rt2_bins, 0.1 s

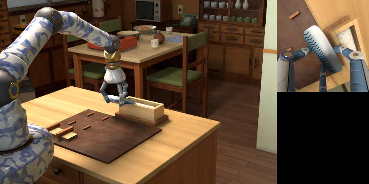R 673 29 106, 9 -1 -100, 44 -90 5, 65, tips 0 -40 146, 36 20 146, -34 20 146. Base. Camera -630 -933 696, 79 52 -33, 54 -84 -3

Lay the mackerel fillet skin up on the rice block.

0 141 118 127 128 126 128 167 128 128 128 128 128 128 128 128 128 128 128 128
